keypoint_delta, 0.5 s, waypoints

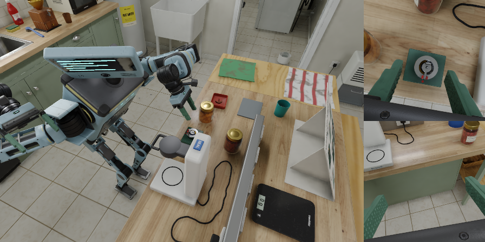R -489 567 454, 69 53 -48, -50 -13 -86, 110. L 39 672 685, 46 87 -20, -40 0 -92, 60. Base. Camera 847, 0 73 69, 100 0 0

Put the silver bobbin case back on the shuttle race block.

R500500500 L499498500500501501500501501 B500500500
